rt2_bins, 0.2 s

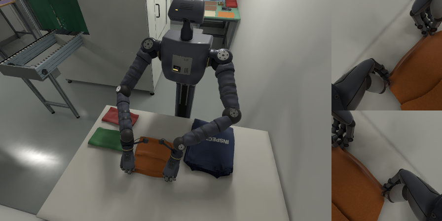R 690 -106 838, 2 1 -100, 93 36 2, 0, tips 15 38 125, 22 51 126, 3 51 126, -12 47 122, -28 49 109. L 652 97 838, 2 0 -100, -99 12 -2, 0, tips 16 -44 122, 20 -60 126, 4 -57 125, -12 -51 121, -27 -54 109. Base. Camera 959 201 1767, -62 -23 -75, -34 94 -1

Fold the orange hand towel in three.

0 126 126 137 127 127 128 255 128 128 128 128 128 128 128 127 128 128 128 128 128 128 128 127 128 137 129 126 128 255 128 128 128 128 128 128 128 128 128 128 128 128 128 128 128 128 128 128
